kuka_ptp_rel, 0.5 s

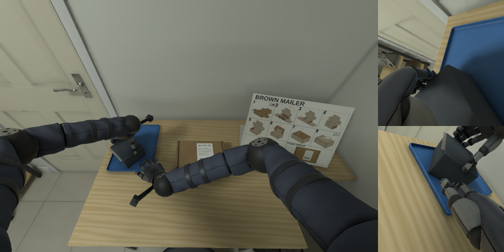R joints 62 -1 -115 86 15 -55 88, 418 159 27, 6 5 -100, 81 58 8, 30, tips 56 104 75, 27 143 97, 4 154 102, -18 142 101, -40 123 86. L joints 72 36 -103 78 47 -79 102, 577 302 72, -19 7 -98, -66 -75 8, 96, tips 15 22 119, 20 -112 121, 3 -108 125, -14 -108 121, -28 -101 104. Torso joints 786. Base. Head 0 48. Camera 127 1 716, 67 0 -74, 0 -100 0

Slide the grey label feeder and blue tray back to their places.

R: PTP_REL {A1 -8.93, A2 -0.66, A3 4.47, A4 -8.65, A5 -5.40, A6 3.57, A7 -5.08}
L: PTP_REL {A1 0.41, A2 0.39, A3 0.10, A4 0.70, A5 0.16, A6 -0.41, A7 -0.06}
